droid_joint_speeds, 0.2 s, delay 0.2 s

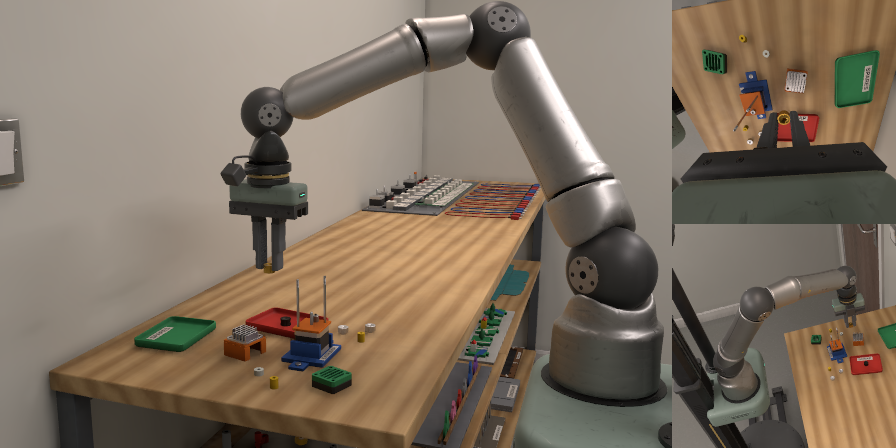R joints 40 31 63 101 -30 66 -55, 527 56 144, 1 0 -100, 100 -5 1, 17. Torso joints 432. Camera 59 998 414, 35 -92 -20, -93 -36 0

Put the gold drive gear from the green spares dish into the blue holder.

[0.46, -0.28, 0.37, 0.33, 0.18, -0.14, 0.00, 1.00, 0.002]
